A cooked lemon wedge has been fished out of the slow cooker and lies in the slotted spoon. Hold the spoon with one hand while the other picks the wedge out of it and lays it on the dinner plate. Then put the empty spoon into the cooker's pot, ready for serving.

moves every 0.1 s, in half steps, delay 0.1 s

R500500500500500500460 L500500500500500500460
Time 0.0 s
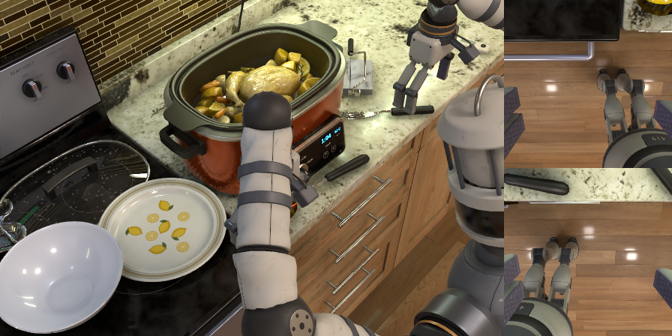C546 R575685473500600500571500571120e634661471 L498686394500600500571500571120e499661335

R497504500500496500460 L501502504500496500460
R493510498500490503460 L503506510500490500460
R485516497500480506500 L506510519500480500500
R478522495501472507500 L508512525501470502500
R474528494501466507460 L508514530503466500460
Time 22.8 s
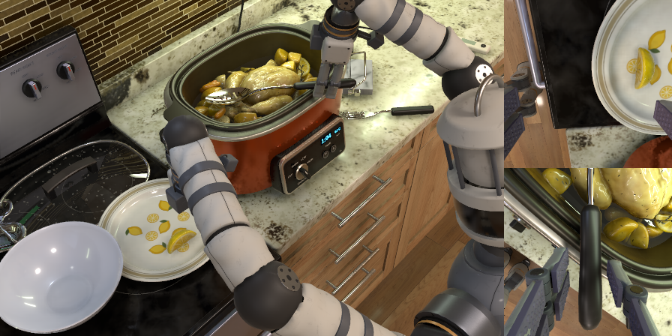C546 R527681481488597521507480598039e587664454 L467705407500600500434500575120e496664348

R508468493
R515454484e473486438
R526454475502500499540e494478450
R534458476501502502540e541456480
R541482478500502500540e582444509
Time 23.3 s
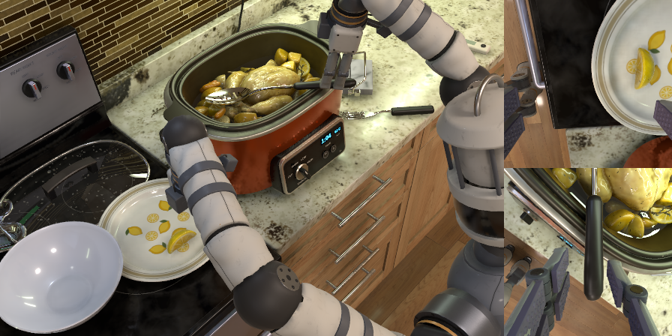C546 R533671476489597521508480598039e587658444 L467706407501600500434500575120e496665349

R544498478499500498540e592454524
R543502473498498501540e580472534
R548500470498500501540e572488544
R561500463497500500540e570498551
R562500465499500498540e563504546
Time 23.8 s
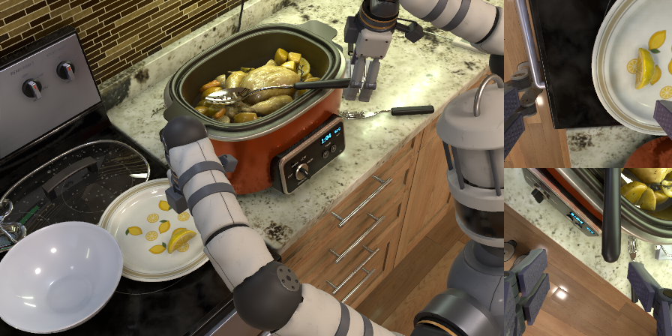C546 R546671468488597521507480598100e608651453 L467705407501600500434500575120e496664348

R550502473500500500531e544506533
R531500484e524506519
R513502494
hold
hold
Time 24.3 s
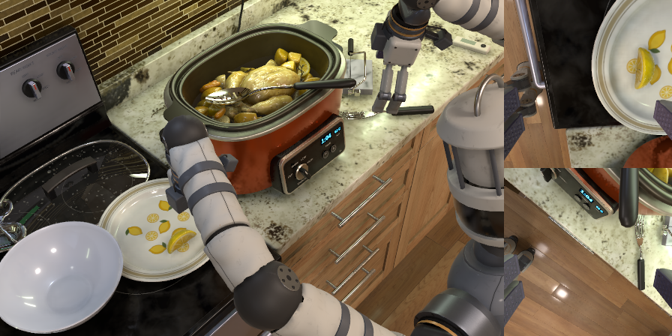C546 R552671465488597521508479598120e615652458 L467705407500600500434500575120e496664348

hold
hold
hold
hold
hold
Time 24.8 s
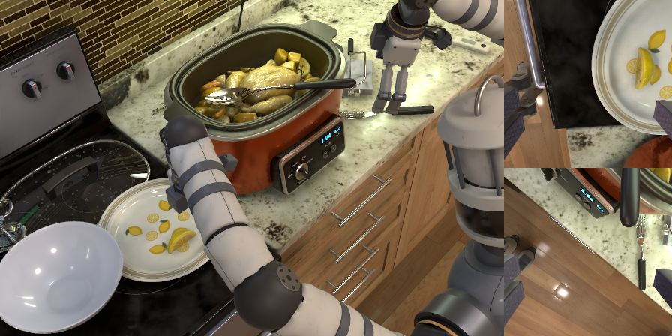C546 R552671465488597521508480598120e615652458 L467705407500600500434500575120e496664348

hold
hold
hold
hold
hold
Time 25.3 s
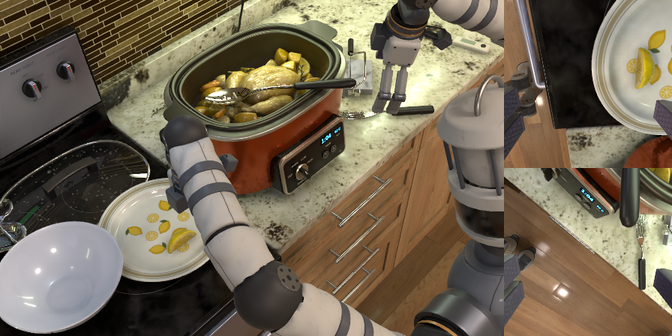C546 R552671465488597521508480598120e615652458 L467705407500600500434500575120e496664348

done
